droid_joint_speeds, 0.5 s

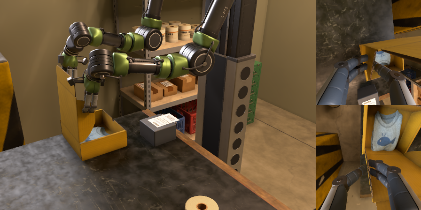R joints -6 9 100 -34 -91 -93, 578 -214 1067, 25 14 -96, -17 98 10, 0, tips 0 -8 144, 12 6 146, -12 6 146. L joints -11 18 83 52 -92 87, 587 10 1067, 16 -24 -96, -28 -94 19, 0, tips 0 8 144, 12 -7 146, -12 -7 146. Torso joints 840. Base. Camera 990 1053 1612, -51 -74 -44, -82 57 0

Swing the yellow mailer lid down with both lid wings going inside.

[-0.08, -0.13, 0.10, -0.04, -0.11, 0.58, 1.00, 0.000, 0.000, 0.000, 0.000, 0.000, 0.000, 0.000, 0.000, 0.000, -0.10, -0.33, 0.34, -0.07, 0.61, 0.24, 1.00, 0.000, 0.000, 0.000, 0.000, 0.000, 0.000, 0.000, 0.000, 0.000, 0.000, 0.000, 0.000, 0.000]
